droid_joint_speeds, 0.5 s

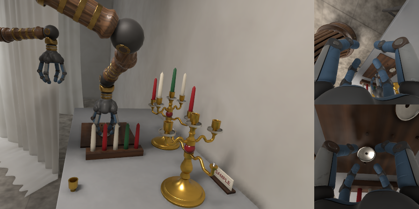R joints 27 72 -117 92 68 -65 140, 610 -53 50, 0 0 -100, 42 -91 0, 67, tips 0 -44 179, 43 0 178, 1 43 178, -43 0 179. L joints 84 66 -100 132 66 -98 -83, 471 360 258, 0 0 -100, 66 75 0, 59, tips 0 40 179, 39 0 179, 0 -39 179, -39 0 179. Torso joints 465. Camera 93 -936 468, 69 68 -24, 71 -69 11

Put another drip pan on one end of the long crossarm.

[-0.01, -0.07, -0.02, -0.07, -0.04, 0.03, -0.02, 0.65, 0.000, 0.000, 0.000, 0.000, 0.000, 0.000, 0.000, 0.000, 0.000, 0.000, 0.000, 0.000, 0.00, 0.00, 0.00, 0.00, 0.00, 0.00, 0.00, 0.70, 0.000, 0.000, 0.000, 0.000, 0.000, 0.000, 0.000, 0.000, 0.000, 0.000, 0.000, 0.000, 0.000]
